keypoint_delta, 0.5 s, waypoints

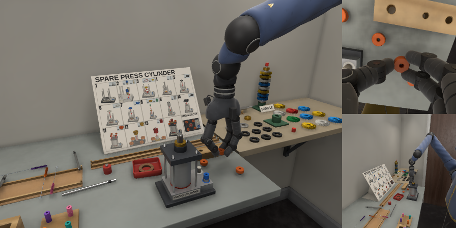R 149 366 618, 0 100 0, 90 0 44, 12, tips 0 -18 176, 15 19 178, -15 15 177. Base. Camera 1234, -1 36 93, 100 2 0

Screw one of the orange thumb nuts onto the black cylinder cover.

R441401465512499505490499494t500514495i500486495m500493497 B500500500
